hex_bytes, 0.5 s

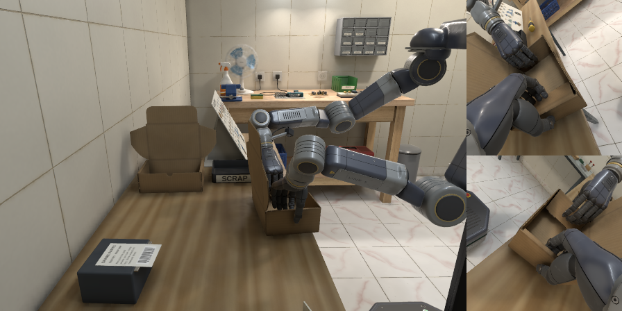R 127 457 983, 1 100 0, 24 0 -97, 3, tips 15 38 123, 22 57 124, 5 55 125, -13 53 121, -27 56 109. L 157 437 789, 0 100 0, 17 0 -99, 38, tips 15 -23 123, 21 -75 125, 4 -77 124, -13 -78 122, -27 -80 109. Base. Camera 1289, 0 32 95, 100 1 0

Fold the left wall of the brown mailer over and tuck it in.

800800800800800800FFF8008008008008008008008008008008008008008008007F68418B7800800800EB98037577CF8018787F18008657F68008608007FE851800800800800
